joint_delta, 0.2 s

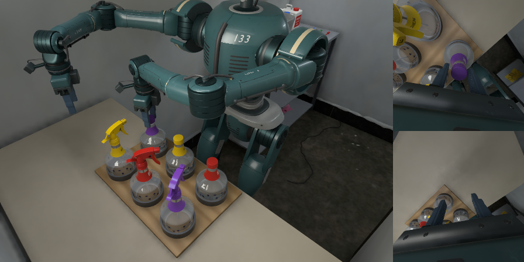R joints 98 52 -93 87 -86 94 64, 510 -311 254, 0 -1 -100, -49 -87 1, 60. L joints 89 -14 -97 85 -90 83 39, 321 -161 161, 0 0 -100, -86 -50 0, 44. Torso joints 436. Base. Camera 730 486 748, -53 -54 -65, -70 71 -1

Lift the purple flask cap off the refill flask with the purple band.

L500499498499500499250500 B500500500
